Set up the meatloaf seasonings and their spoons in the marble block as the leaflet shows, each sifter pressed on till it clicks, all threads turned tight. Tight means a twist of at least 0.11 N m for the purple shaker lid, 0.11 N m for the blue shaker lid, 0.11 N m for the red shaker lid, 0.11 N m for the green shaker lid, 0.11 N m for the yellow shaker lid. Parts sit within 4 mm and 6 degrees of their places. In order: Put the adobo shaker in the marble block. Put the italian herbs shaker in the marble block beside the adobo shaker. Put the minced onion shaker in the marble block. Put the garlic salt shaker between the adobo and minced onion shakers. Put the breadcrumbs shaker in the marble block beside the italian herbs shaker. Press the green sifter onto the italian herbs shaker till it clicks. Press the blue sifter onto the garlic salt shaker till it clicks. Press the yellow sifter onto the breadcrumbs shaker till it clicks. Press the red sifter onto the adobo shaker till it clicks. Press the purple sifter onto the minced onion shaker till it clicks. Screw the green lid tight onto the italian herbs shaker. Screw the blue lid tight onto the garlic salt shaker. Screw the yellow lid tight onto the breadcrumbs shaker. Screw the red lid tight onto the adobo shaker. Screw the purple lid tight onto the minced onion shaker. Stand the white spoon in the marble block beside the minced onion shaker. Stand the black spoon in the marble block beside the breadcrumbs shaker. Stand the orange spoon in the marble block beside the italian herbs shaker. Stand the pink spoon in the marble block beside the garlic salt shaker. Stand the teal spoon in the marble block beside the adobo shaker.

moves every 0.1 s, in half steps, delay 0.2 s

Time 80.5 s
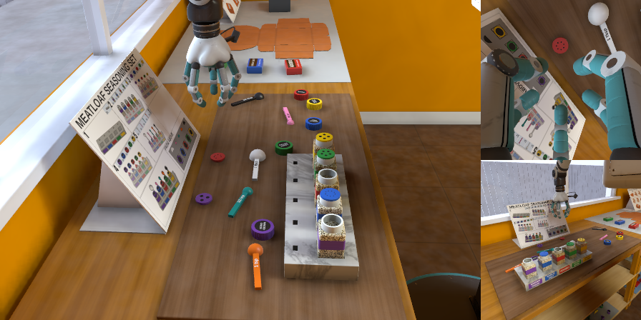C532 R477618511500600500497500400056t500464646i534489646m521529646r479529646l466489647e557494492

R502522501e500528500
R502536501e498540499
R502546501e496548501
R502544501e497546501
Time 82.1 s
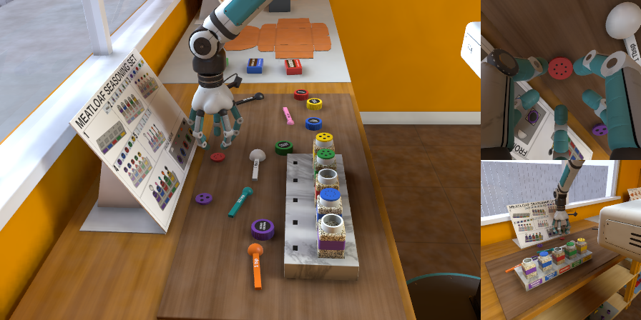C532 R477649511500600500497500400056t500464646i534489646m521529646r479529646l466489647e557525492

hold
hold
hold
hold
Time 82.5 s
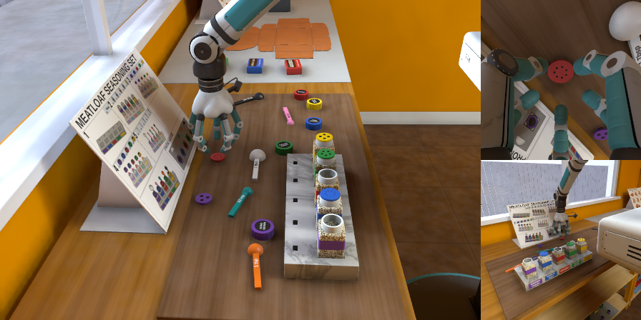C532 R477650512500600500497500400056t500464646i534489646m521529646r479529646l466489647e557527492

R504522501
R504542501
R504546501
R501536503
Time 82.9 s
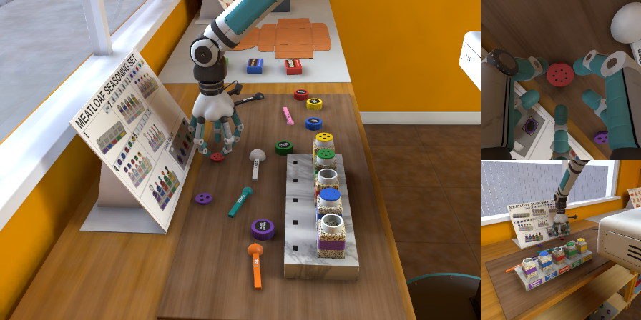C532 R478655512501600500497500400056t500464646i534489646m521529646r479529646l466489647e556530492

R504520501
R502506501
hold
R504504499500500500500
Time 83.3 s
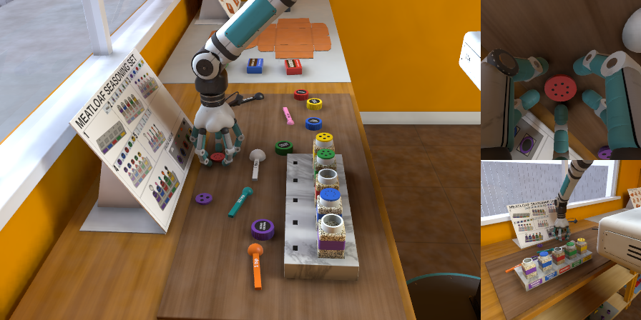C532 R477660512500600500497500400056t500464646i534489646m521529646r480529646l466489646e555534493

Rr499500501
Rm500501501
Rt500501501i499500501m499500501r500499501l501500501
Rt500505500i496501500m497497500r502496500l504501500
Rt500508500i493502500m496494500r504494500l507503500
Rt500511500i490503500m494491500r506491500l510504500
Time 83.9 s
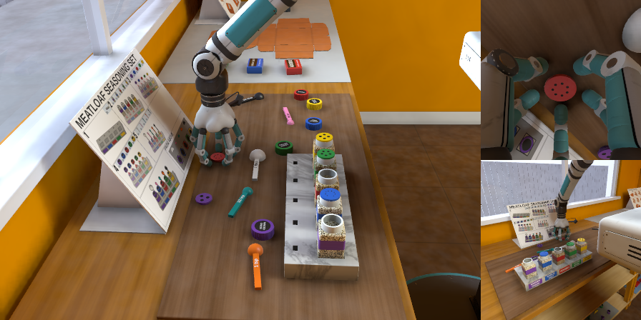C532 R477660512500600500497500400055t500464647i534489647m521528647r479529647l466489647e555534493

Rt500506500i495502500m497496500r503495500l505502500
Rt500511495i485505493m490487493r510487493l515505493
Rt500522489i471509483m482476483r518475483l529509483
Rt500527484i465511475m478470475r522470475l536511475
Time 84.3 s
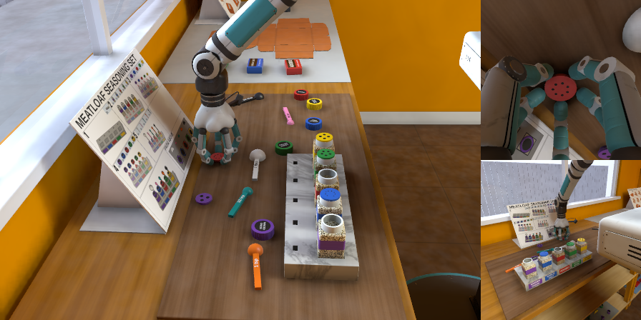C532 R477660512500600500497500400037t500474647i525492646m516522647r484522647l475492647e555534493

R503500499l534511476
R503494499i467511477
R505484497m480472477
R514468490i467510477
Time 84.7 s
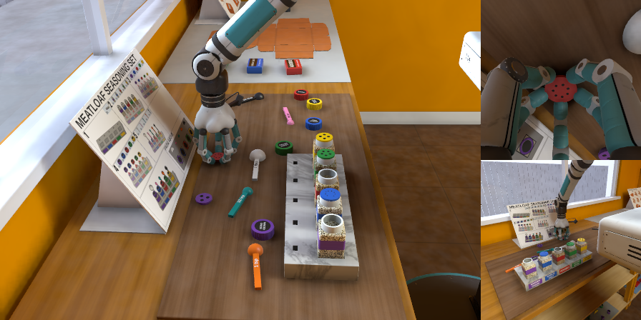C532 R478660512500600500497500400031t500477645i522493645m514519645r486519645l478493645e555534493

R527458475
R547450455
R566448436
R578450425
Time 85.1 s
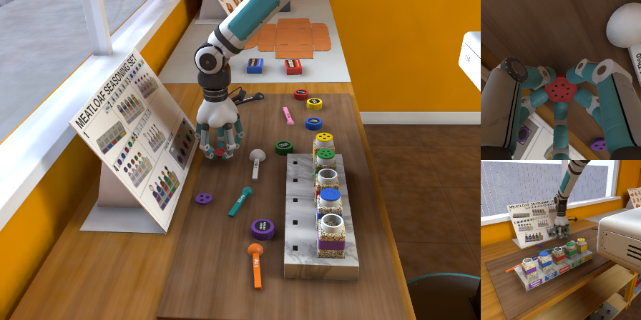C532 R482653508500600500497500400031t500477645i522493645m514519645r486519645l478493645e558522489

R584454420
R586456419
R586456419
R586456419
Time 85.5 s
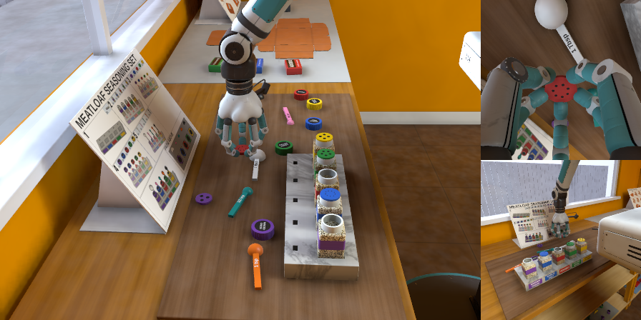C532 R498643491499600500497500400031t500477645i522493645m514519645r486519645l478493645e568502480

R586456419
R586458419
R586458419
R583462422
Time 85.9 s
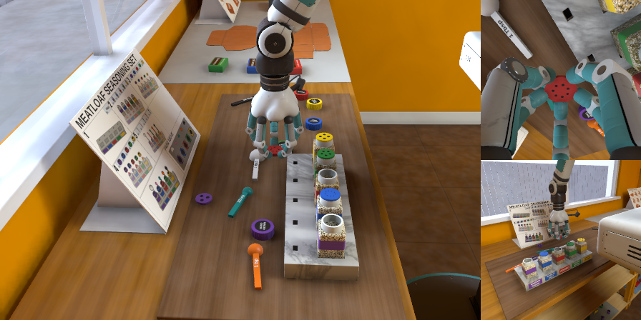C532 R517634472499600501497500400031t500477645i522493645m514519645r486519645l478493645e581488471

R577472429
R559490444
R541504461
R522508480
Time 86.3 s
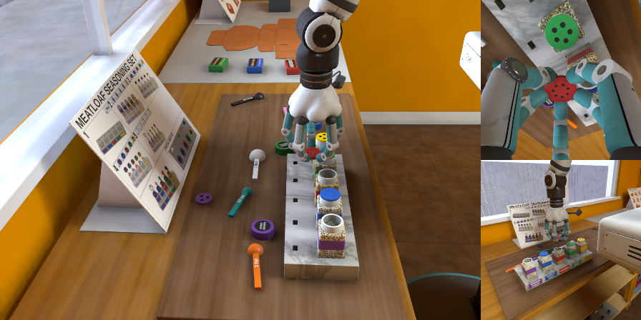C532 R534627456499600501497501400031t500477645i522493645m514519645r486519645l478493645e592480464

R508502494
hold
hold
R501512503
